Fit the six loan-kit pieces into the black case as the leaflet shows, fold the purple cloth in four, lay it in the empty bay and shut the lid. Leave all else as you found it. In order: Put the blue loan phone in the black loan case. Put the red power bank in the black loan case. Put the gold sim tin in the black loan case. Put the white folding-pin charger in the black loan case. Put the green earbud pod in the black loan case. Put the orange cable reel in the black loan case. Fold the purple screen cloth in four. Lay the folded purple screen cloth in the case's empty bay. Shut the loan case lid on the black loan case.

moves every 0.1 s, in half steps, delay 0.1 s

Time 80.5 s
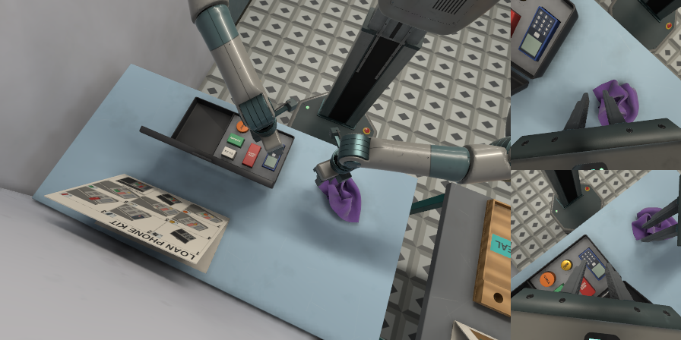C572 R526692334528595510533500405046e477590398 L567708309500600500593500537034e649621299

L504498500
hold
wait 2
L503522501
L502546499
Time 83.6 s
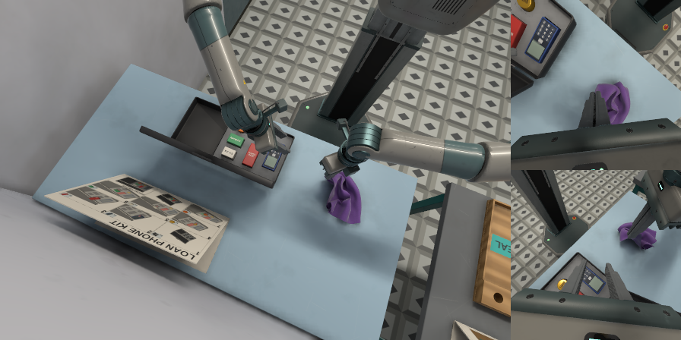C572 R533686333558581507511500401046e474597405 L570695312499600499593501537002e653612295

R536466491501530457500 L533362531502496499500
R536468491499528458500 L533362531502490499500
R533470490497528459500 L535364530502482499500e521420488
R529478490496524464500 L536368527502472499500e522422489
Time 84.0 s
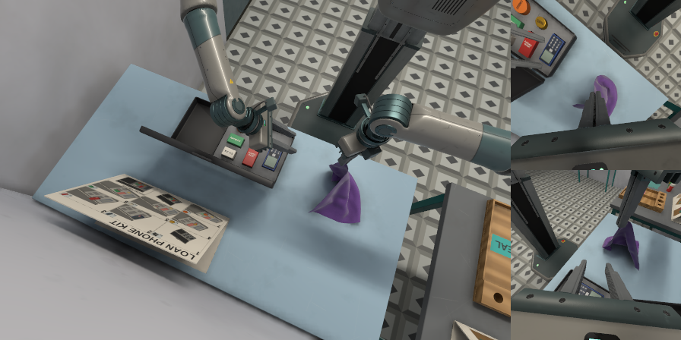C572 R539681332575566496495500400046e472604412 L575673317499600500591501540002e657600292

R521488492497520472500 L538378523501462497500e518422491
R513498496498512483500 L536396518501456497500e519440493
R508498498 L534410514501452497500e518448496
R504498500498502496500 L530420512500452500500e521452497
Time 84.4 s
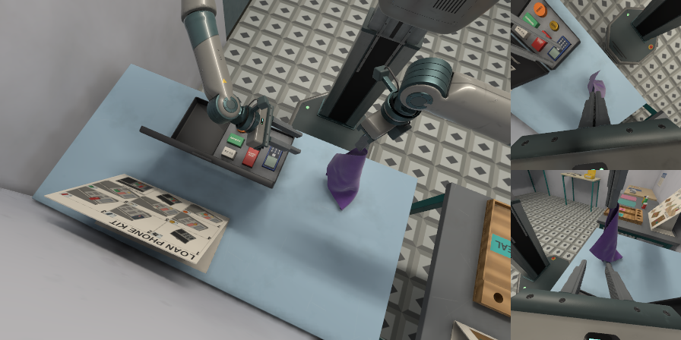C572 R542679330583554488485500401046e472608416 L580654320500600500582500558002e660588291

L530428512500450500500
L530432512500452500500
L528432511500452500500
L524442508500460500500
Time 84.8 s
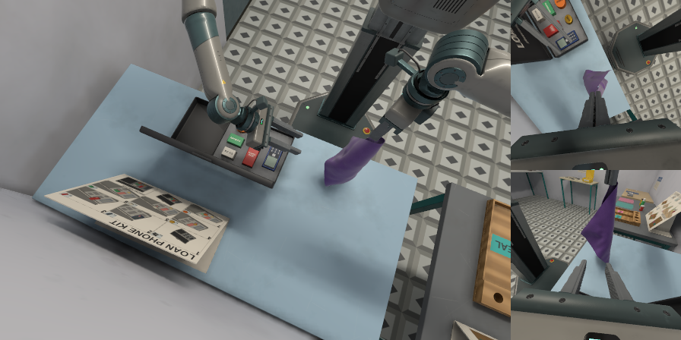C572 R542679330584553487485500401046e472608416 L585643322500600500563500578002e664581291

L520456508500470500500
L513472505500482500500
L508486503
hold
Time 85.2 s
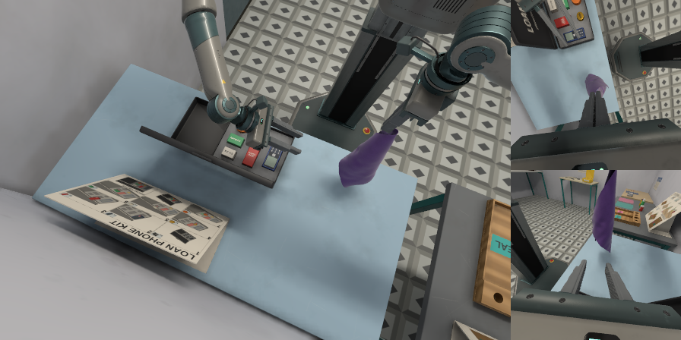C572 R542679330584553487485500401046e472608416 L587636323500600500549500587002e665577291

L504498500500498500500
hold
hold
hold
